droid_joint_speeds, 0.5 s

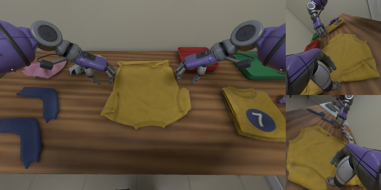R joints 123 59 -98 94 120 -53 -54, 536 -189 99, 5 4 -100, 22 97 5, 38, tips 15 20 124, 21 73 126, 4 73 126, -13 74 122. L joints 122 56 -97 95 120 -55 -57, 525 166 98, 5 -4 -100, -12 99 -5, 34, tips 15 -22 124, 21 -71 125, 4 -71 125, -13 -72 121. Torso joints 343. Base. Head 0 52. Camera 185 0 436, 62 0 -78, 0 -100 0

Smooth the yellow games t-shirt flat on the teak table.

[0.06, 0.05, -0.10, 0.15, 0.03, -0.13, -0.11, 0.60, 0.000, 0.000, 0.000, 0.000, 0.000, 0.000, 0.000, 0.000, 0.000, 0.000, 0.000, 0.000, 0.02, 0.02, -0.05, 0.16, 0.00, -0.13, -0.08, 0.65, 0.000, 0.000, 0.000, 0.000, 0.000, 0.000, 0.000, 0.000, 0.000, 0.000, 0.000, 0.000, 0.002, 0.000, 0.000, 0.000, 0.00, 0.00]
